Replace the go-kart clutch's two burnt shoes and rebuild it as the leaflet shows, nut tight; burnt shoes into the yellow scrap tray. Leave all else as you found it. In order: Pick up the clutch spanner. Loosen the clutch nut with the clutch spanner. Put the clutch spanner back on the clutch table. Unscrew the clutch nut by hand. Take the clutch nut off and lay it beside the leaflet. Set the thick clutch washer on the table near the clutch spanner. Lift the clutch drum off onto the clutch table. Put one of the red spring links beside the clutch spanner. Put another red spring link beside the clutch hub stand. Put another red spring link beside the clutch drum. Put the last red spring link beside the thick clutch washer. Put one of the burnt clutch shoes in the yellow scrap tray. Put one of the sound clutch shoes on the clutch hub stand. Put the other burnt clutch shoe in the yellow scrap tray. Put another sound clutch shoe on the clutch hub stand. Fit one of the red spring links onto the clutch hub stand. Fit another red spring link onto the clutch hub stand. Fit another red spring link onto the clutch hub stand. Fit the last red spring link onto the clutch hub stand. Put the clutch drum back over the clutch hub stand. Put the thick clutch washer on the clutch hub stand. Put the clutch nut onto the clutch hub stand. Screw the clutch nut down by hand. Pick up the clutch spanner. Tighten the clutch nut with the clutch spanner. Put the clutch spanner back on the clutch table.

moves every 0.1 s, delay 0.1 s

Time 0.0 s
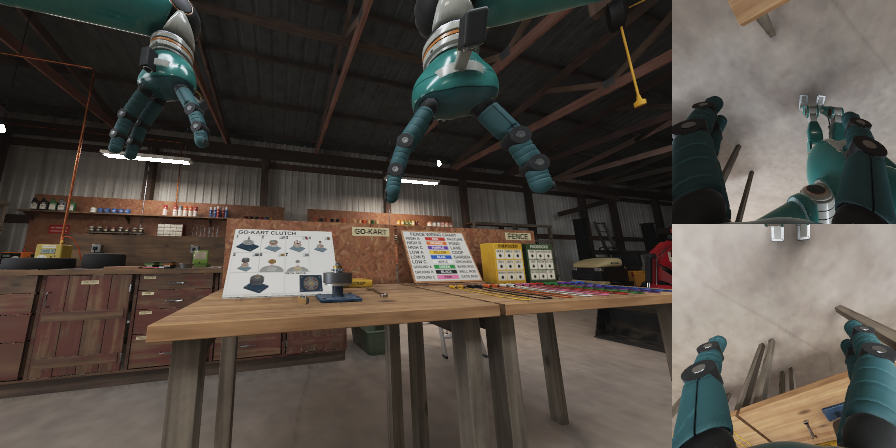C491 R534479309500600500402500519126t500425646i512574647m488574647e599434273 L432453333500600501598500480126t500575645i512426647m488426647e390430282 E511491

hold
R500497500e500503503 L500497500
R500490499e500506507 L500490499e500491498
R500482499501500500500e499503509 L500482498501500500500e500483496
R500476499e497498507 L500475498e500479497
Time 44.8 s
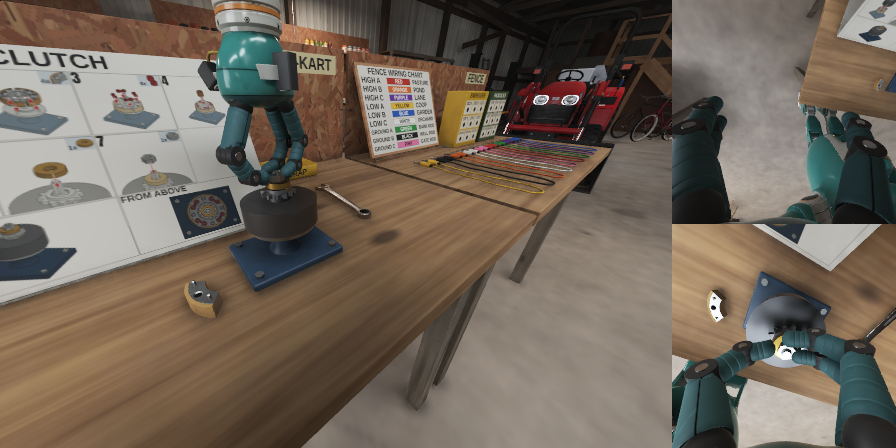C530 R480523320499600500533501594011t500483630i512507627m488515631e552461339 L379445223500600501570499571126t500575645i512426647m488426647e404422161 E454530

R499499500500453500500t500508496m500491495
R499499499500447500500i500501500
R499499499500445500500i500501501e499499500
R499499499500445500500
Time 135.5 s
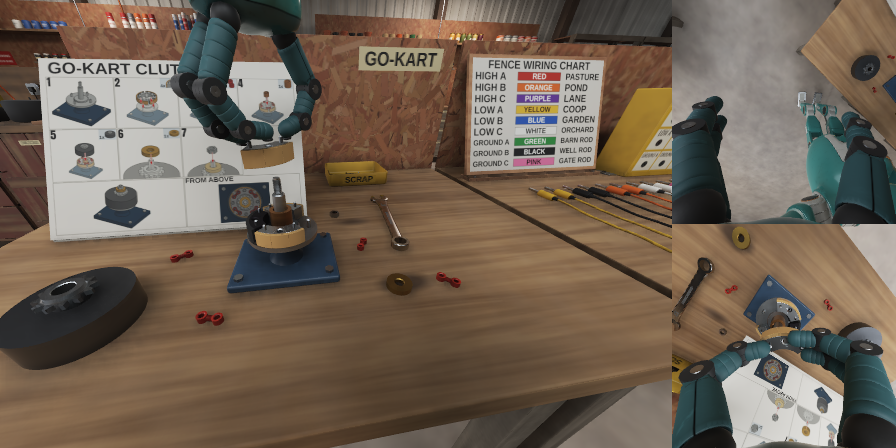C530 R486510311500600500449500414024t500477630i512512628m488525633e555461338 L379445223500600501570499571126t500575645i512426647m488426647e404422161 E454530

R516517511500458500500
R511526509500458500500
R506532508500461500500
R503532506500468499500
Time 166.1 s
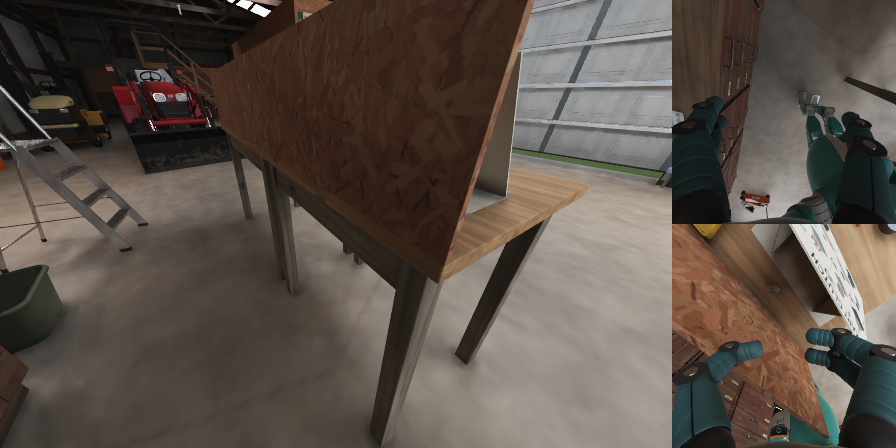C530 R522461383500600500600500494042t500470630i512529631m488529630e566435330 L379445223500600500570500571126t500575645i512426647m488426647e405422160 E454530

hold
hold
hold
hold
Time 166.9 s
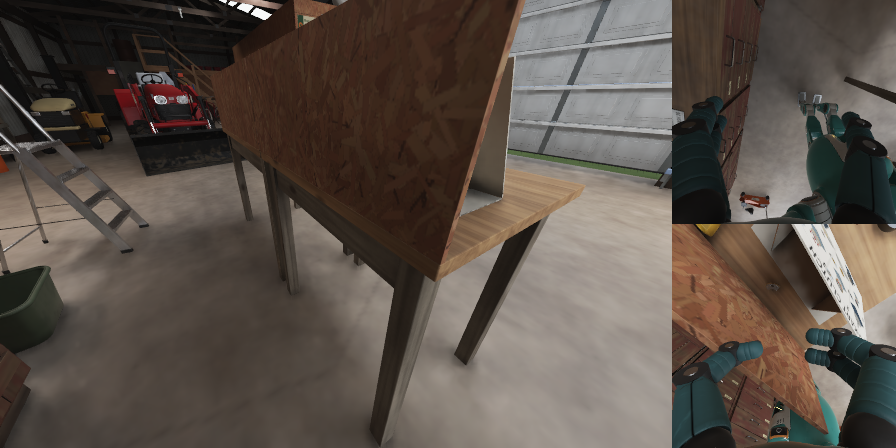C530 R522461383500600500600500494042t500470630i512529631m488529630e565435332 L379446223500600501570499571126t500575645i512426647m488426647e404422161 E454530

R496520505
R494529507
R493536508
R492540509500501500500
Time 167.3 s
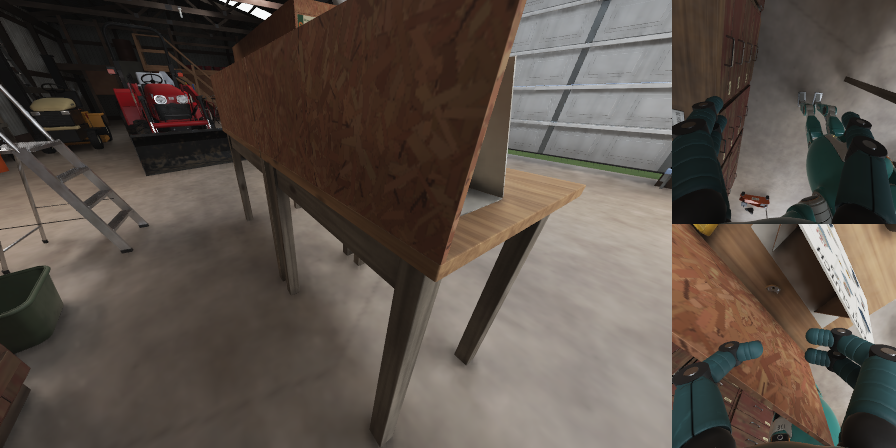C530 R520471386500600500600500494042t500470630i512529631m488529630e566440333 L379446223500600501570499571126t500575645i512426647m488426647e404422161 E454530

R492539510
R492539510
R492539509
R493540508e497512503
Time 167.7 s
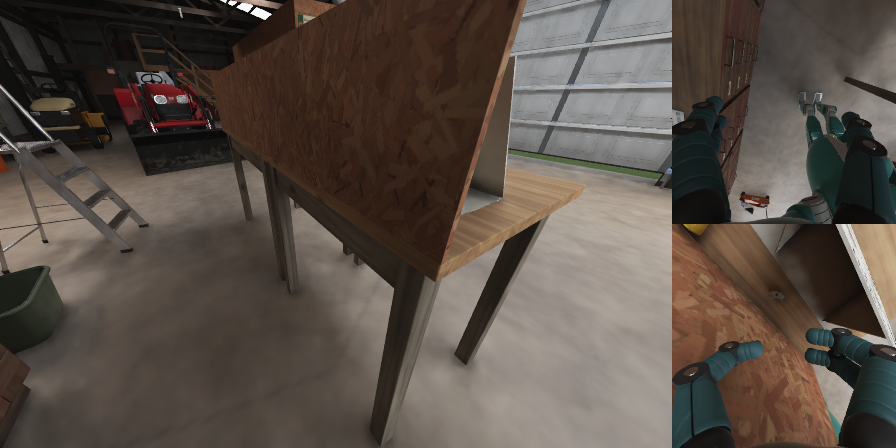C530 R516489390500600500600500493042t500470630i512529631m488529630e564447336 L379446223500600501570499571126t500575645i512426647m488426647e404422161 E454530

R494540507
R495540505
R497541504
R498540503
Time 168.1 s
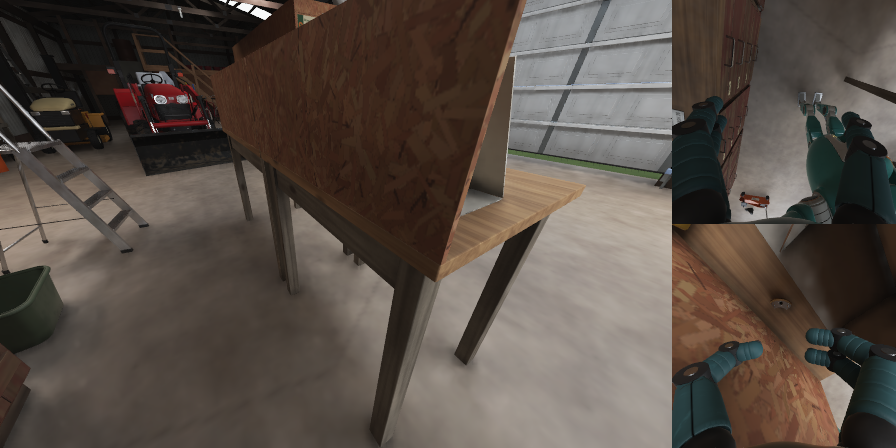C530 R514507393500600500600500493042t500470630i512529631m488529630e563453337 L379446223500600501570499571126t500575645i512426647m488426647e404422161 E454530

R498540502
R498536501
R499530501
R499526500
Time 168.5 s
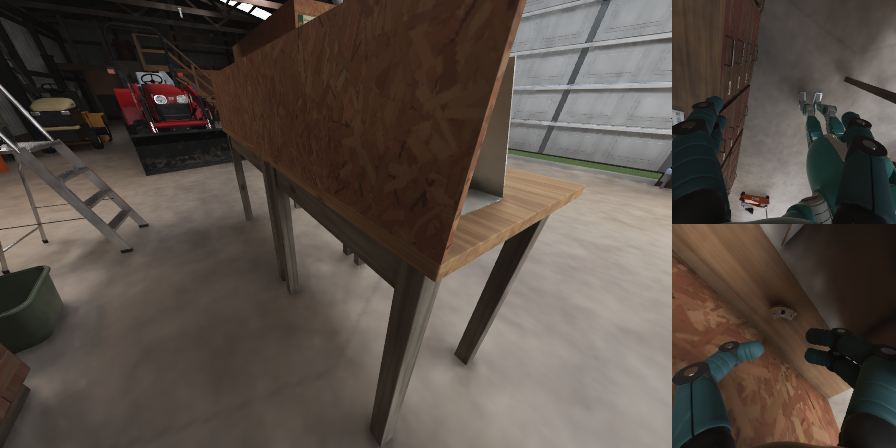C530 R513523393500600500600500493042t500470630i512529631m488529630e563460338 L379446223500600501570499571126t500575645i512426647m488426647e405422161 E454530

R499524500
R499524500
R500524500e498507501
R500522500
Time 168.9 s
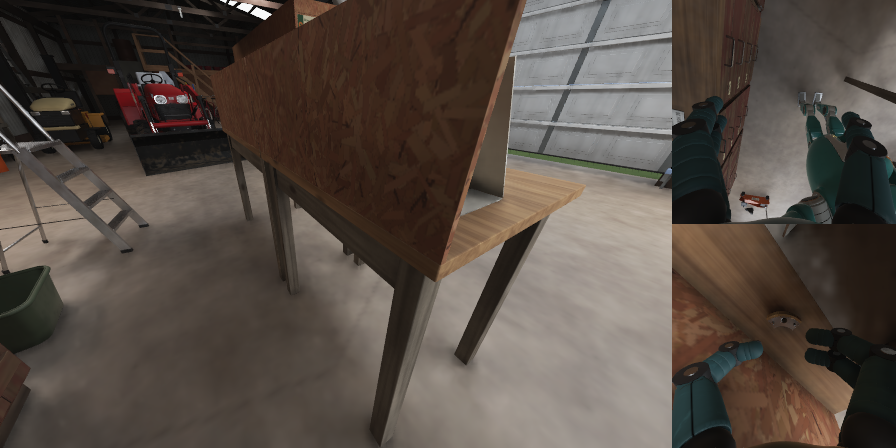C530 R513534393500600500600500493042t500470630i512529631m488529630e562464338 L379446223500600501570499571126t500575645i512426647m488426647e404422161 E454530

R499518499
R499510499
R500504500
hold
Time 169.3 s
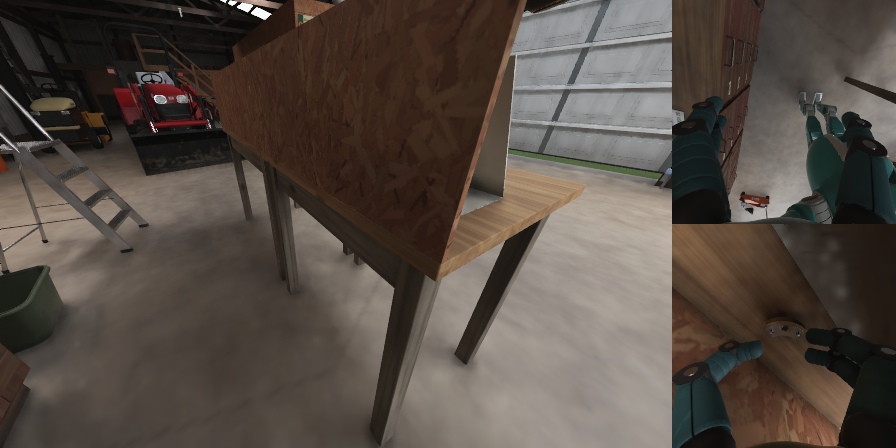C530 R512540393500600500600500493042t500470630i512529631m488529630e561466338 L379445223500600501570499571126t500575645i512426647m488426647e404422161 E454530

hold
R501505501
R501510502
R500512502
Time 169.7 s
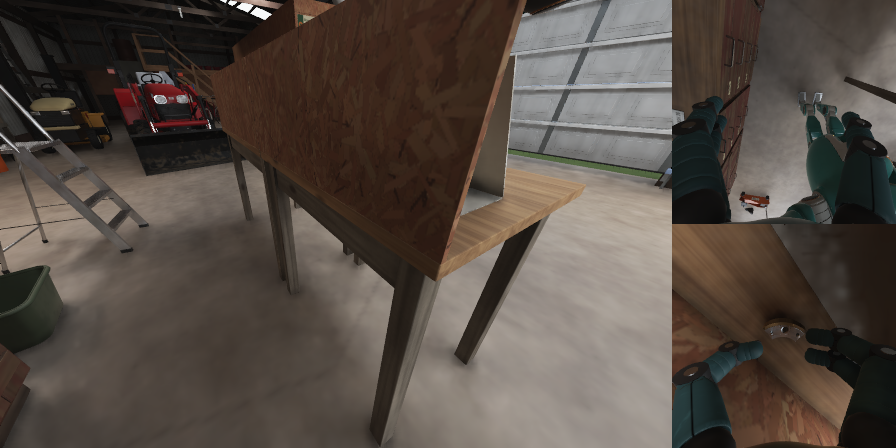C530 R513542394500600500600500493042t500470630i512529631m488529630e560468338 L379445223500600501570499571126t500575645i512426647m488426647e404422161 E454530

R500510501
R500509500
R500509500
hold
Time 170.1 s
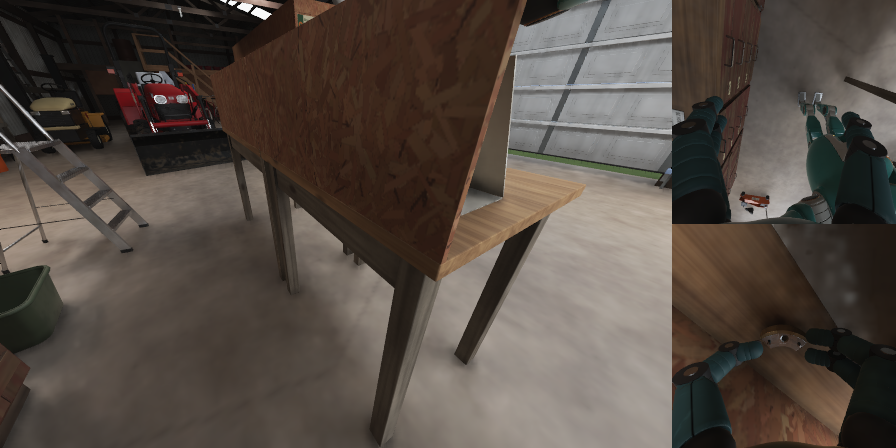C530 R513546394500600500600500493042t500470630i512529631m488529630e559470338 L379445223500600501570499571126t500575645i512426647m488426647e404422161 E454530

hold
R500500501
hold
hold
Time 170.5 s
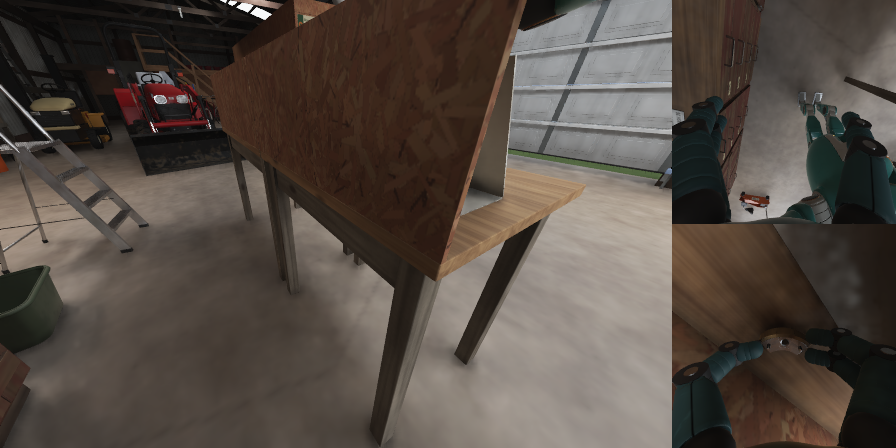C530 R513547394500600500600500493042t500470630i512529631m488529630e559470338 L379445223500600501570499571126t500575645i512426647m488426647e404422161 E454530

Rt500504500i500496500m500496500
Rt500512500i500488500m500488500
Ri500488500
Rt500509500i500489500m500489500
Rt500499498i500501499m500497498
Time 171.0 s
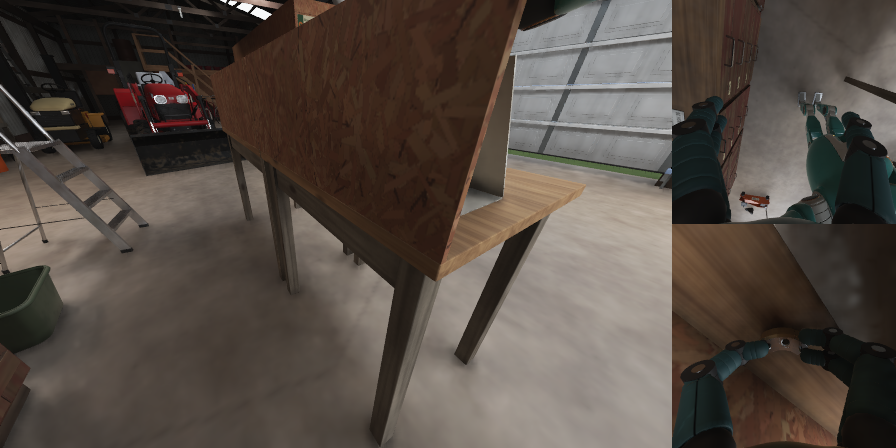C530 R512547394500600500600500493028t500476631i512519631m488524632e559470339 L379445223500600501570499571126t500575645i512426647m488426647e404422161 E454530

Rt500503495i500501498m500494496
Rt500506494i500499497m500491495
Rm500493497
Rt500510496i500495499m500489497
